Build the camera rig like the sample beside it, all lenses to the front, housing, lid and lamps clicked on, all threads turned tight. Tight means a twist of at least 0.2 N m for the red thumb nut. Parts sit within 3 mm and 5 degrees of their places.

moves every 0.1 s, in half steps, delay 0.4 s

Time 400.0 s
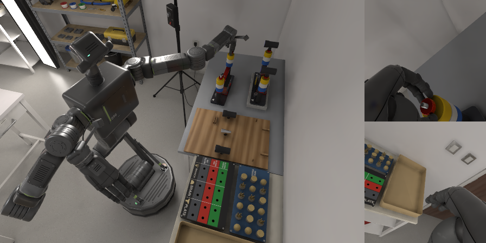C553 R437670318500600500585500447096t515488623i521606624m504606625r487607622l472604602e364673303 L572725571500600500468500405024t515474624i524434626m506436625r490460564l479461558e509678492

L499498502499590497500l500500498
L497498501501590498500t498484495r500500497l500500498
L497498501501582498500
L499498502500564500500t498488497i498509498m500503499l500500499
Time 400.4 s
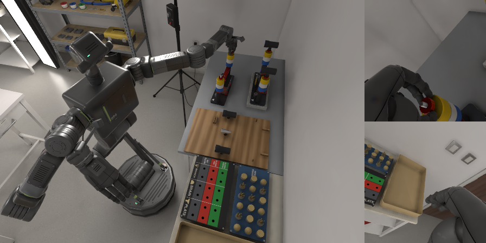C553 R437670318500600500585500447096t515488623i521606624m504606625r487607622l472604602e364673303 L572725571499600500440499420019t517470623i523433625m506439623r490460562l479461556e509672491

L497498501500516500500t499496499i499503499m500501499r500500501
L497498501502468501500t500501500i500499500m500499500l500500501
L498498499501432503500t500501500i500498500m500499500e522506433
L499498497499414502500t500502500i500498500m500498500
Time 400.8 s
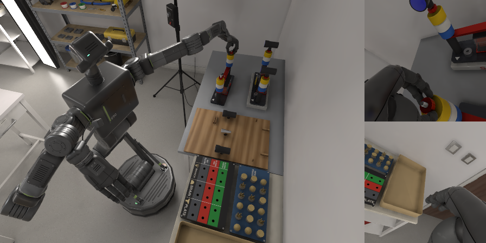C553 R437670318500600500585500447096t515488623i521606624m504606625r487607622l472604602e364673303 L572725571500600500405500469019t517470624i524434625m505439623r491459559l479460553e504663505

L499498497500410500500
L501498498502414501500
L500498500502422501500
L498498499502434501500t498500501i500503500m501498502r499500506l500501506
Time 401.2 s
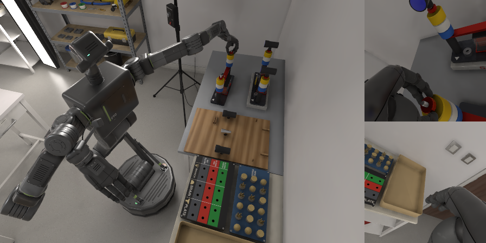C553 R437670318500600500585500447096t515488623i521606624m504606625r487607622l472604602e364673303 L572725571500600499410499457022t517472624i524432626m505438623r491459559l479460554e505664501

L498498499500456500500t498501501i500506500m501501502
L498500499500480500500t499501500r500500505
L497500501500512500500t501496499i499501499m500500499e499484497
L498500499500542500500t502488497i499504498m500502498r500500498l501499498
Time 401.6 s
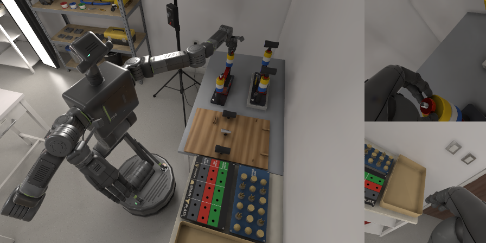C553 R438670318500600500585500447096t515488623i521606624m504606625r487607622l472604602e364673303 L572725571500600499451499413025t517474624i524431626m505436623r491459560l479460554e509675491

L498500499498568499500t502481495i498507497m500505497r500500497
L497498501500580500500t501482495i499509498m500506498r500500497l501500497
L497498501501586498500t501483495i498512497m500506498r500500497l501500498
L499498502501590498500t500483495r500500497l500500498e474450570
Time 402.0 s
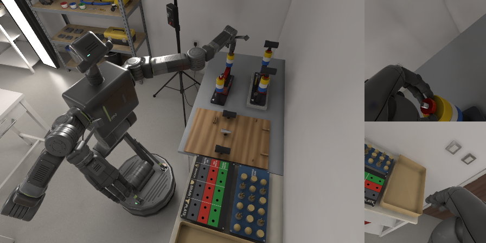C553 R437670318500600500585500447096t515488623i521606624m504606625r487607622l472604602e364673303 L572725571500600500465500406023t515474624i524435626m506437625r490460566l478461560e510678491

L497498501500588500500i498513496m500506498r500500497l500500498
L497498501500574500500t499485496i499511497m500505499
L497498501500536500500t499493498i500505498m500502499r500500499
L497498501500484500500t500500499i499500500m500500499r500500501l500500501
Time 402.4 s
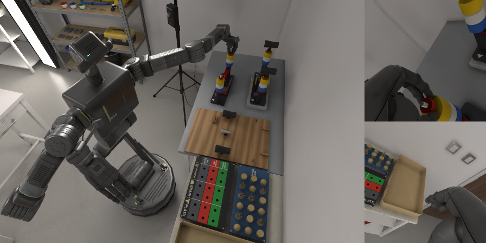C553 R437670318500600500585500447096t515488623i521606624m504606625r487607622l472604602e364673303 L572725571500600500423499437019t516470624i524434626m506438624r490460562l479461556e508667495

L498498499502442501500t500501500i499499500m500499500
L499498497502420501500t500501500i500498500m500498500e526516424
L499498497502412501500t500501500i500498500m500497500
L499498497500412500500t501501500m500498500
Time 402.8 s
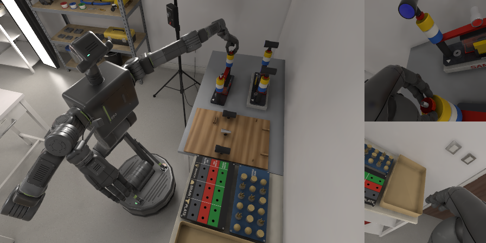C553 R437670318500600500585500447096t515488623i521606624m504606625r487607622l472604602e364673303 L572725571500600499402500480019t517471624i524434626m506439624r490460560l479461554e503663509

L501498498500420500500
L501500498502428501500
L498500499502446501500t499496501i500506500m500502502r500500505l500500504
L498498499500470500500t499501501
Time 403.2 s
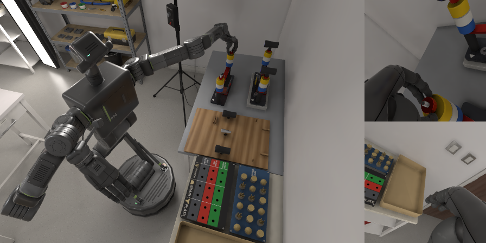C553 R437670318500600500585500447096t515488623i521606624m504606625r487607622l472604602e364673303 L572725572500600499424499435024t516473624i523432626m506437624r490460561l479461555e507667495

L498500499500500500500t500500501i500501500m500498501e500496500
L500500500500532500500t501493498i500504498m500501499r499500500e501474498
L498500499498558499500t502485495i499507497m499504497r500500497l501500497
L498500499500574500500t502480494i499510497m499508497
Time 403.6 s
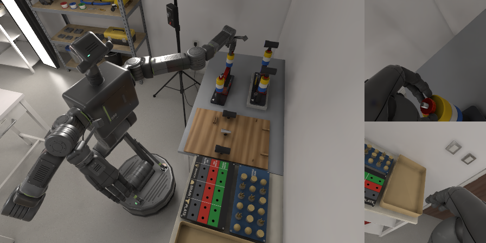C553 R438670318500600500585500447096t515488623i521606624m504606625r487607622l472604602e364673303 L572725571500600500465500406024t515473624i523432626m506436624r490460562l479461556e510678491

L496498503500582500500m500507497r500500497
L498498504500590500500t500483495i499508498m500507498r500500497l501500498e474442565
L498498504501590498500m500507497l500500498
L499498502501580498500r500500497l500500498
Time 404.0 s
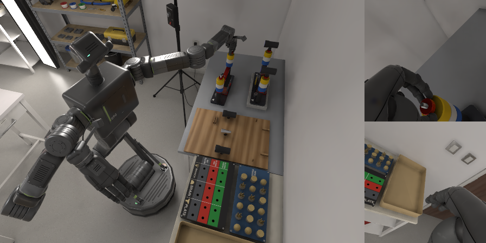C553 R437670318500600500585500447096t515488623i521606624m504606625r487607622l472604602e364673303 L572725571500600499449499414019t515471624i523436625m506437624r490460565l479461559e509673491

L497498501499560497500t498483494l500500498
L497498501498534499500r500499497l500499498
L499498502500512500500
hold
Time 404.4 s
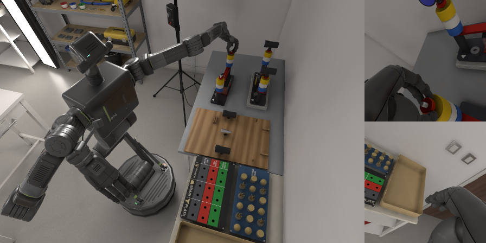C553 R437670318500600500585500447096t515488623i521606624m504606625r487607622l472604602e364673303 L572725571499600500409499459017t517470624i524437625m506438624r490460561l479461555e505663502

Lt497483495m500506498r499499499l500499498
L497498501500492500500t498489497i499505499m500504499r500499499l500499499
L499498502500470500500t500497500i500501500m500501500r501500500l500500501
L499498502500446500500t501501500i500499500m500500499r500501501l500501501e518492446
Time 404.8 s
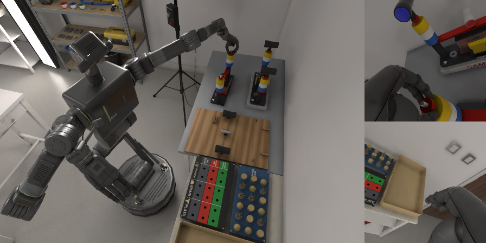C553 R437670318500600500585500447096t515488623i521606624m504606625r487607622l472604602e364673303 L572725571500600500401500487017t517470624i524437625m506439624r490459558l479460553e502663511

L497500501500424500500t501501500i500499500m500499500
L498500499499412502500t501501500i500498500m500497500
L501500498501408503500t501501500i500498500
L501500498502410501500
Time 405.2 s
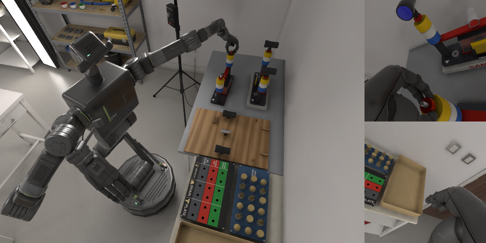C553 R437670318500600500585500447096t515488623i521606624m504606625r487607622l472604602e364673303 L572725571500600500402500479018t517471624i524436625m506438625r491459557l478459552e503663508

L501500498502422501500t502500499i500498500
L501500498500438500500t499500500i500502500m501501501r500500508l501501507
L500500500500462500500t499495499i500501500m501500500
L497498501500488500500t499487498i499504499m500503499r500499504l501500503
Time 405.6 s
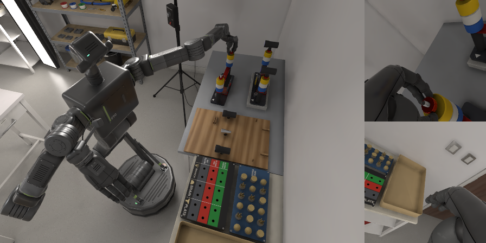C553 R437670318500600500585500447096t515488623i521606624m504606625r487607622l472604602e364673303 L572725572500600499430499428023t516473624i524435625m506436624r490460558l478460553e508668494

L496498500500520500500t501480495i499507498m499506497r500499498l500500498
L497498501500550500500t502480494i499507498m499507497r500500497l501500497
L498498504500570500500t502481494i499507498m500507497r500500497
L498498504501582498500t501482494i499508498m500507498r500500497l501499498
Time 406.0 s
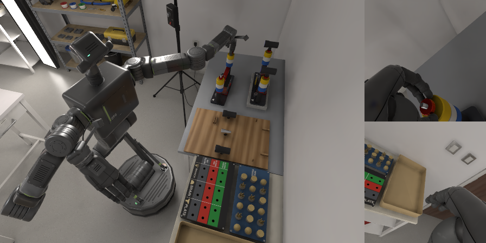C553 R438670318500600500585500447096t515488623i521606624m504606625r487607622l472604602e364673303 L573725571500600499467500406023t515474624i524435625m507436625r490460564l479461558e509678492

L498498504501590498500m500506498l500500498
L498498504501592498500t499482494r500500497l500500498
L498498504501582498500l500500498
L498498504501568498500t499486495i499506498m500505498
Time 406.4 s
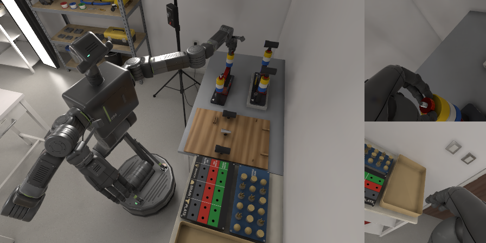C553 R437670318500600500585500447096t515488623i521606624m504606625r487607622l472604602e364673303 L572725571499600499442499419018t516470624i523437624m506438624r490459562l479461556e509673492

L499498502500522500500t500494498i500502499m500502499r500500501l500500501
L499498502500470500500t500501500i500499500m500499500e509496473
L500498500500434500500i500499500
L499498497500416500500t500501500i500498500m500497500
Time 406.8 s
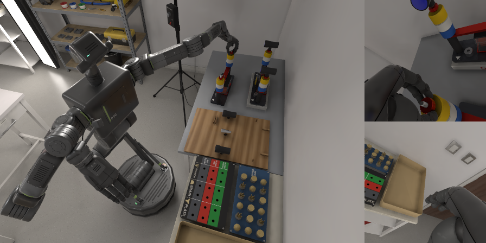C553 R437670318500600500585500447096t515488623i521606624m504606625r487607622l472604602e364673303 L572725571500600500405499467017t517470624i523436625m506438624r490459559l479460553e505665504

L499498497502410501500t500501500i500498500
L501498498502410501500
L500498500502420501500e508552475
L500500500500432500500t499499501i500499501m500499502r500500507l500501506
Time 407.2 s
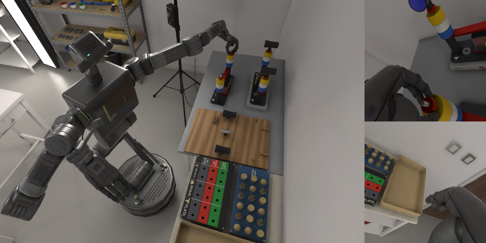C553 R437670318500600500585500447096t515488623i521606624m504606625r487607622l472604602e364673303 L572725572500600499409499458021t517472624i524435625m506438624r491460559l479460554e506665501

L498500499501456498500t499500501i500503501m500502502
L498500499500480500500m500503501l500500504
L500500500500512500500t501496499i500501499m500501499
L500500500498542499500t502489497i499502499m500503498r500500498l500499499
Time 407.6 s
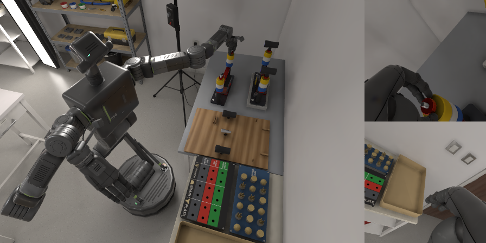C553 R438670318500600500585500447096t515488623i521606624m504606625r487607622l472604602e364673303 L572725571499600500451499413024t516474624i524433625m506435624r490459560l479460554e509676491

L500500500498566499500t502481495i499505498m500505497r500500497l501500497e495452502
L497500501500580500500t502479494i499507498m500507497l501500497
L499498502501588498500i499507498r499500497
L498498504501592498500i499508498m500507498r499500497l501500498
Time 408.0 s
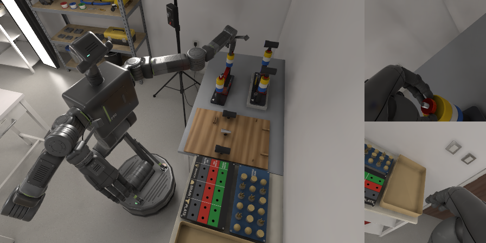C553 R437670318500600500585500447096t515488623i521606624m504606625r487607622l472604602e364673303 L572725571500600500465500406022t514474625i524436625m506437625r491460566l478461560e510679491

L501498503499586497500r500500497l501500498e472468580
L501498503499572497500t500483494l500500498
L499498502501536498500t500491498i500504499m500503499l500500499
L500498500500486500500t499500500i500499500m500499500r500500501l500500501
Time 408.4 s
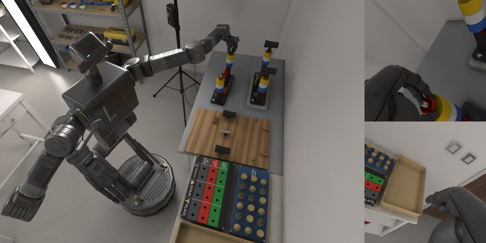C553 R437670318500600500585500447096t515488623i521606624m504606625r487607622l472604602e364673303 L572725571499600500422499437017t516469624i523436625m506438624r490460563l479461557e508668495

L500500500500442500500t499501500i500499500m500498500
L501500498500418500500t499501500i500498500m500498500
L499500497500410500500t500501500i500497500m500497500l500500501e524532429
L501500498500408500500
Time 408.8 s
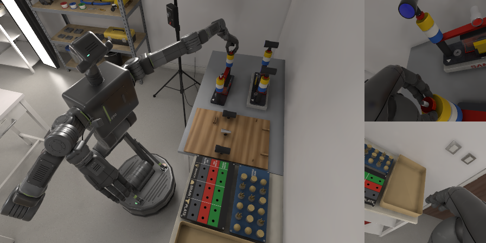C553 R437670318500600500585500447096t515488623i521606624m504606625r487607622l472604602e364673303 L572725571500600500402500480017t517470624i523436625m506439624r490460560l479461554e503665508

L501500498500416500500
L500500500502428501500t501500499
L497498501502448501500t500498500i500503501m500503501r500500504l500500504
L497498501500472500500t500498500
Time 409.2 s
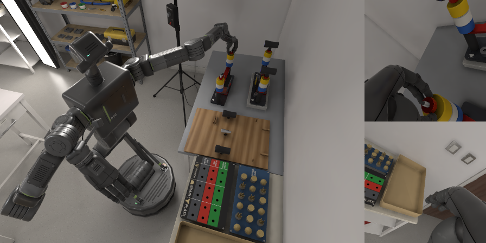C553 R437670318500600500585500447096t515488623i521606624m504606625r487607622l472604602e364673303 L572725571499600499424499435023t515473625i523434625m506436624r490460562l479461556e508668495

L497500501500502500500t500499500i500504500
L497500501500534500500t500494498i500501499m500501499
L498500499498560499500t501486497i500503499m500503498r500500498l501500498e496456498
L498500499498576499500t502479494i499506498m500506497r500500497
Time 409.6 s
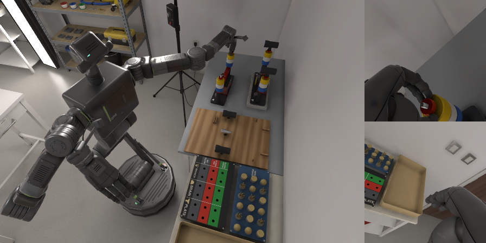C553 R438670318500600500585500447096t515488623i521606624m504606625r487607622l472604602e364673303 L572725571500600500465500406025t515474624i523434625m506435625r490460563l479461557e510678491

L499498502500586500500i499507498m500506497l501500497
L499498502500590500500t501480494i499509497m500508497r500500497l501500497e477446565
L499498502501588498500i499510497r500500497
L499498502501578498500l500500498
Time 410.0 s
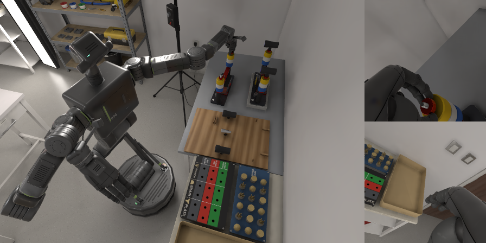C553 R437670318500600500585500447096t515488623i521606624m504606625r487607622l472604602e364673303 L572725571500600500449500414020t515473624i523436625m506438624r490460565l479461560e509675491

L500498500501560498500r499500497l500500498
L500498500500530500500t500482494l500500498
L498498499
Lt499484495i499508498m499506498r500499498l500499498
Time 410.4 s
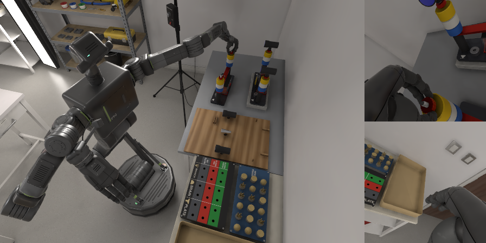C553 R437670318500600500585500447096t515488623i521606624m504606625r487607622l472604602e364673303 L572725571499600500408499460017t516470624i524437625m507439624r491460561l480461556e505664502

hold
hold
Lt500486496r500499499l500499499
Li498507498m500505498r500498499
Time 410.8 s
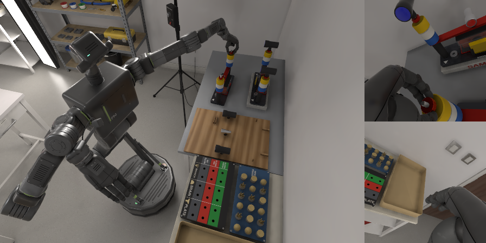C553 R437670318500600500585500447096t515488623i521606624m504606625r487607622l472604602e364673303 L572725571500600500401500486017t516470624i524437625m507439624r490460558l479461554e503665510

Lt499487496l500499499
Lt499488497i499507498
hold
L497498501500492500500t500493498i500504499m500503499
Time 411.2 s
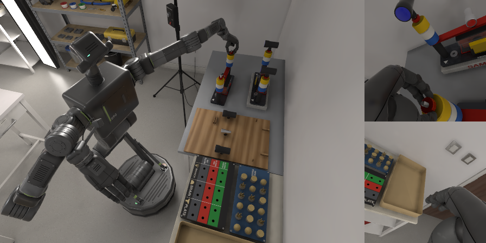C553 R437670318500600500585500447096t515488623i521606624m504606625r487607622l472604602e364673303 L572725571500600500401500486017t516470624i524437625m506439625r490459557l478459552e503665510

L498498499500470500500t500498500i499501500m500501500
L498498499500444500500t500501500i499499500m500499500
L498500499500424500500t500501500i499498500m500498500e523508427
L499500497502412501500t501502500i500497500m500498500
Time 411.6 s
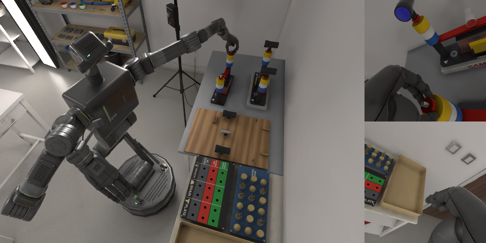C553 R437670318500600500585500447096t515488623i521606624m504606625r487607622l472604602e364673303 L572725571500600500401500486017t516470624i524437625m506439625r490458556l478458551e503665510

L500500496502410501500t501502500i500497500m500497500
L502500496502416501500t502502500i500497500
L500498500500426500500t501501500i500497500
L497498501500440500500t499495500i501503500m500502500r500502510l501503509
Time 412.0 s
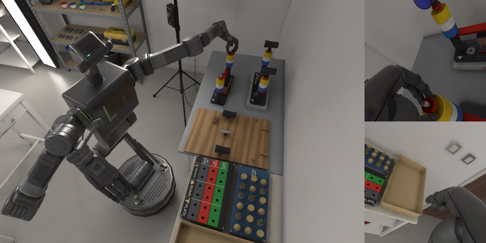C553 R437670318500600500585500447096t515488623i521606624m504606625r487607622l472604602e364673303 L572725572500600499412499452020t514472624i523435625m506438625r490458556l478458551e506665500

L497500501500464500500
L498500499500492500500t500498500i500499500m501500500
L497500501498526499500t501491497i499502499m500502499r500500501l500499501e498480495
L499500502498554499500t502484495i499505498m500506497r500500497l501500498
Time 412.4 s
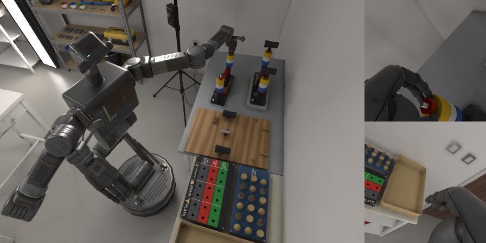C553 R438670318500600500585500447096t515488623i521606624m504606625r487607622l472604602e364673303 L572725571500600500454500411026t516474625i523432625m506435625r490458556l478458551e510676491

L499498502501572498500t502480494i499508498m499508497l501500497
L499498502501582498500t501482494r500500497l501500497e487436531
L499498502501590498500t500482494m500507497r500500497l501500497
L501498503499592497500t499482494i499507498r500500497
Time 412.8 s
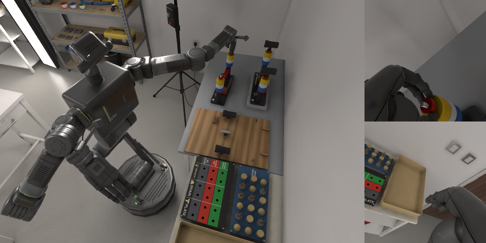C553 R437670318500600500585500447096t515488623i521606624m504606625r487607622l472604602e364673303 L572725571500600500462499408022t515472625i524434625m507436625r490460566l479461560e510678491

L501498503501580498500r500500497l500500498
L499498502501560498500t499487496i499505499m500505498
L500498500500514500500t499495499i500502500m500502500r500500501l500500501
L500498500498466499500t500501500i500499500m500499500e508494470
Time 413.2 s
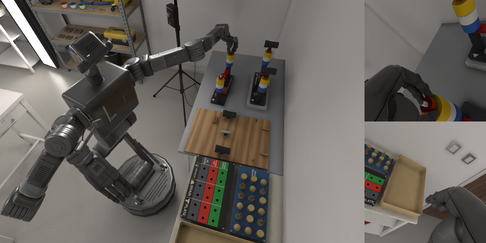C553 R437670318500600500585500447096t515488623i521606624m504606625r487607622l472604602e364673303 L572725571499600500418499443017t517469624i523435625m506438624r490460561l480461556e507666497

L501498498500432500500t500501500m500499500
L501498498500414500500t500501500i500497500m500498500
L501498498500410500500
L501498498500414500500m500499500
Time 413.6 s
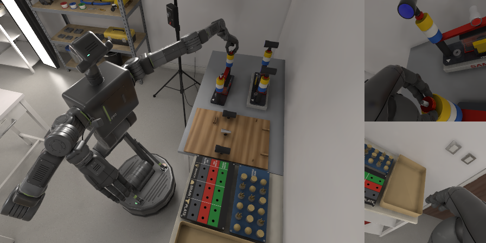C553 R437670318500600500585500447096t515488623i521606624m504606625r487607622l472604602e364673303 L572725571499600500402499478018t518470624i523435625m506438624r491460559l479461554e504664507

L501498498502424501500i500501500
L499498497502434501500t499499500i500500501m500501501r499500505l500500504
L498500499503454499500t499499500i500503501m500502501e503524504
Li500504500
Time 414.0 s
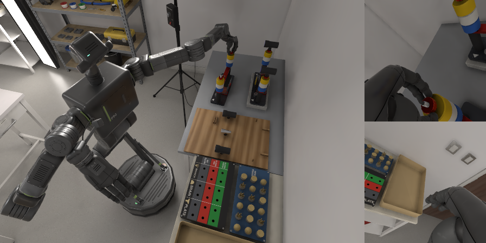C553 R437670318500600500585500447096t515488623i521606624m504606625r487607622l472604602e364673303 L572725571500600499428499430023t517473624i523433625m506436625r491460561l479461555e508669494

L498500499498514499500t500496499i500501499m500501499
L498500499497542501500t501488497i500503499m500504498r500500499l500500499
L499500502500566500500t502482495i499505498m500507497r500500497l501500497
L499498502501580498500t501482495i499507498m500508497
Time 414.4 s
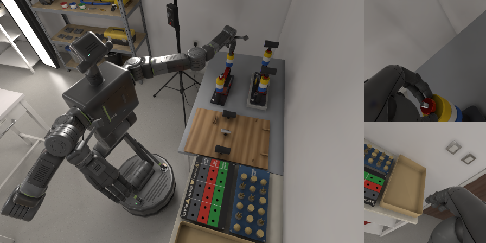C553 R437670318500600500585500447096t515488623i521606624m504606625r487607622l472604602e364673303 L572725571500600500467500406024t515474625i523434626m506436625r490460565l479461559e510678491

L499498502501588498500t500486497i499504499m500505498r500500497l501499497
L499498502500592500500t499488497r500500497e473450572
L499498502500586500500t499487496l500500498
L499498502501574498500t499486496i500506499m499506498r500500498l500500498
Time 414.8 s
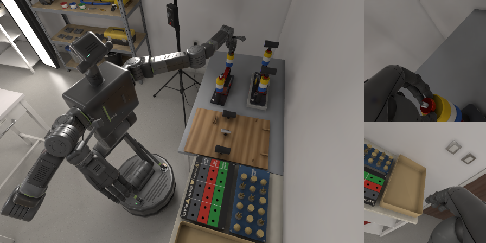C553 R437670318500600500585500447096t515488623i521606624m504606625r487607622l472604602e364673303 L572725571499600499445499416018t516471624i523436625m506438625r490460564l479461558e509673491

L498498499501534498500t500493498i500503499m500503499r500500499l500500499
L498498499500484500500t500501500i499500500m501500500r500500501l500500501
L498498499502442501500i499499500m500499500e521500444
L499498497502420501500t500501500i500498500m500498500
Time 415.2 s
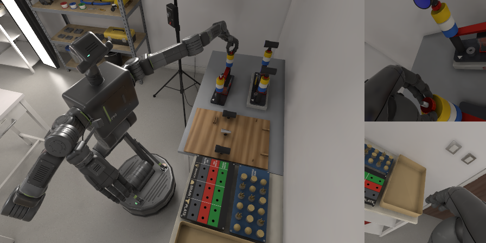C553 R437670318500600500585500447096t515488623i521606624m504606625r487607622l472604602e364673303 L572725571499600499407499464018t516470624i523436625m507438625r490460561l479460555e505664504

L499498497500412500500t500501500i500497500m500497500
L499500497500412500500t501502500
L500500500502418501500
L500498500502428501500i500501500
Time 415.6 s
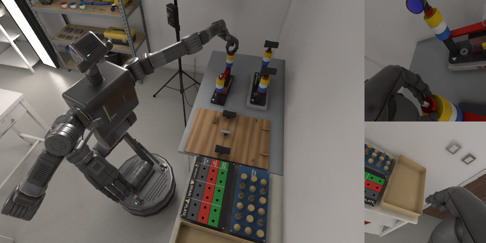C553 R437670318500600500585500447096t515488623i521606624m504606625r487607622l472604602e364673303 L572725571500600499407500462021t516472624i523435625m507438625r490460561l478461555e505664503

L498498499502446501500t499495500i501503500m499503500r500500505l500500504
L498500499500470500500i501503500e499514506
L497498501500500500500t500499500i501503500
L497498501498532499500t501494498i500501499
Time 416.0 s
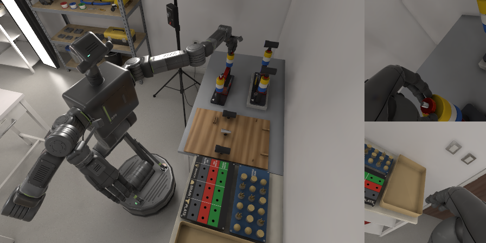C553 R438670318500600500585500447096t515488623i521606624m504606625r487607622l472604602e364673303 L572725571500600499446500416025t516474624i523433625m507435625r490460561l478461555e509674491

L497500501498558499500t501486496i499504499m500505498r500499498l501500498
L497498501500574500500t501479494i499507498m500508497r500500497e490440515
L497498501501584498500t501481494i499507498m500507497r500500497l501499497
L499498502501588498500t500484495m500507497r500500497
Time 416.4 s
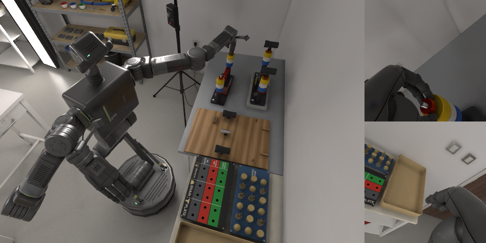C553 R437670318500600500585500447096t515488623i521606624m504606625r487607622l472604602e364673303 L572725571500600500467500406021t515473625i524436625m506437625r490460566l478461559e510678491

L499498502500590500500t500486496i499506498m500506497r500500497l500500498
L499498502500580500500t499485495i499507498m500507497r500500497l500500498
L499498502501562498500t499482495i499508498m500508497r500500497l500500498
L497496501501534498500t499482494r500499497l500499498
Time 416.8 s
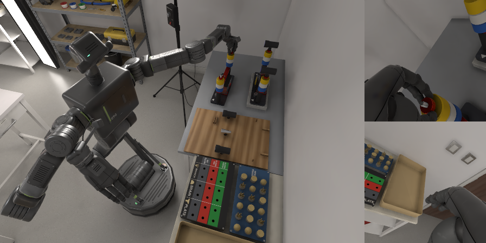C553 R437670318500600500585500447096t515488623i521606624m504606625r487607622l472604602e364673303 L572725571500600499426499432017t516470624i524437625m506438625r490460563l479460557e508667494

Ll500499498
L500498500t498482494i499509497r500499498l500499498
hold
hold
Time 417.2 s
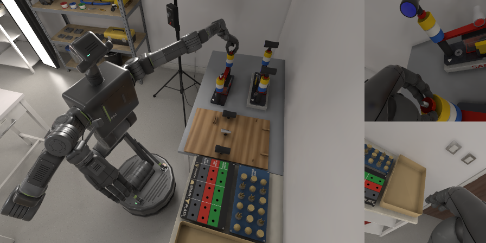C553 R437670318500600500585500447096t515488623i521606624m504606625r487607622l472604602e364673303 L572725571500600499402500481017t517470624i524437625m506439624r490460560l479460554e503664509

L498498499502476501500t499488497i499505499m500505498e510490476
L498498499502448501500t500497500i500501500m500501500
L498498499501426503500t501501500i500499500m500499500
L498500499501416503500t501501500i500498500m500499500
